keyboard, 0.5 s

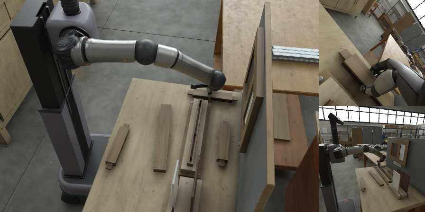R 214 1051 1023, 0 100 0, 17 0 99, 38, tips 13 13 105, 17 63 106, 4 63 105, -10 62 102. Base. Camera 1969, 0 74 67, 100 1 0

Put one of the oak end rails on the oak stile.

> x19 thumb 1 16 -4 index 0 -9 -2 middle 0 -7 -1 ring 0 0 -1
